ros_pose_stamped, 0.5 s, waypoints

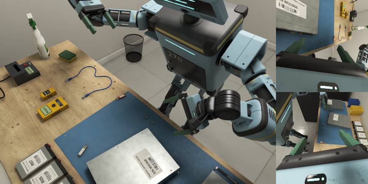R 418 -217 344, -1 82 -57, 95 18 24, 110. L 446 206 165, 29 -68 -67, -27 -73 62, 110. Camera 844 447 765, -47 -51 -72, -73 69 0
right_pose: {position: {x: 0.4178, y: -0.2167, z: 0.3440}, orientation: {x: -0.521, y: -0.718, z: -0.370, w: 0.277}}
right_gripper: {position: 0.1100}
left_pose: {position: {x: 0.4461, y: 0.2061, z: 0.1645}, orientation: {x: 0.912, y: -0.073, z: 0.187, w: 0.357}}
left_gripper: {position: 0.1100}

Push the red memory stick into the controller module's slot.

right_pose: {position: {x: 0.4176, y: -0.2169, z: 0.3440}, orientation: {x: -0.521, y: -0.717, z: -0.370, w: 0.278}}
left_pose: {position: {x: 0.4521, y: 0.0341, z: 0.0771}, orientation: {x: 0.965, y: -0.061, z: 0.130, w: 0.218}}
